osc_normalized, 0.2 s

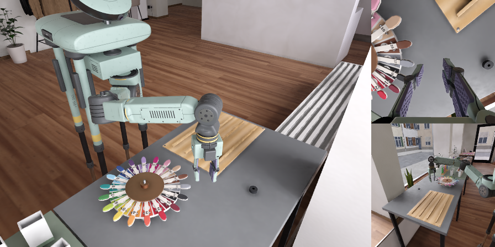R 801 -77 89, -1 0 -100, 54 84 0, 39. Base. Camera 1204 -535 690, -61 57 -55, 68 73 -1

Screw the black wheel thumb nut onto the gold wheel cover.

[0.217, 0.263, -0.065, 0.000, 0.000, 0.000, 0.34, 0.000, 0.000, 0.000]
